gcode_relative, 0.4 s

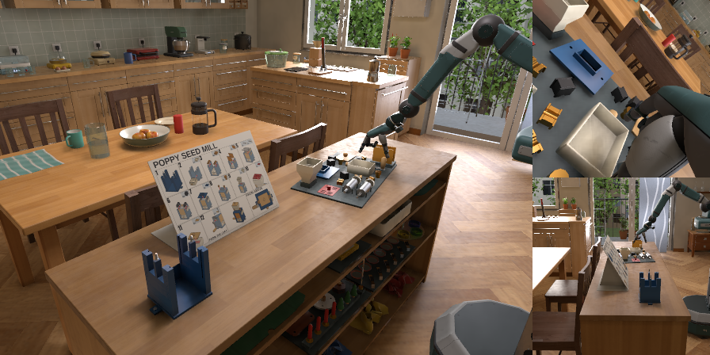R 641 193 909, 2 -5 -100, 93 36 0, 72, tips 15 -12 123, 16 106 124, 6 43 74. Base. Camera -278 1460 1474, 73 -55 -42, -60 -80 1

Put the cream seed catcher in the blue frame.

G91 G1 X0.1 Y0.5 Z-4.3 A0.0 B0.0 C0.0 S71.5
